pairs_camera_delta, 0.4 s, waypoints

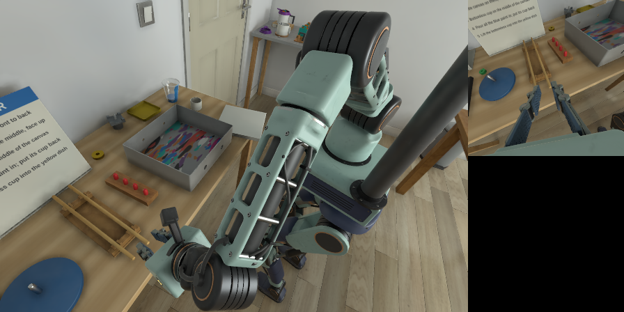R -185 194 526, -62 11 78, 62 -54 57, 28. Base. Camera 641, 9 -71 -70

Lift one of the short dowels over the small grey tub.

position x=+4 y=+52 z=+3 rotation rx=-3.0 ry=-5.0 rz=-5.0
